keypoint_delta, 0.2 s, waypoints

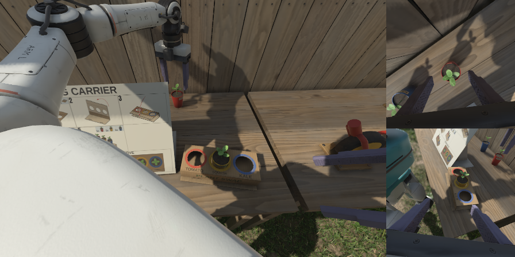R 268 296 110, -69 67 28, 38 0 92, 100. L -77 361 580, 0 100 0, 92 0 -39, 84. Base. Head 36 49. Camera 1303, 0 75 66, 100 0 0

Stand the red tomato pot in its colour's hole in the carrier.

R500500500499500500499500500 L501531499 B500500500 E500500
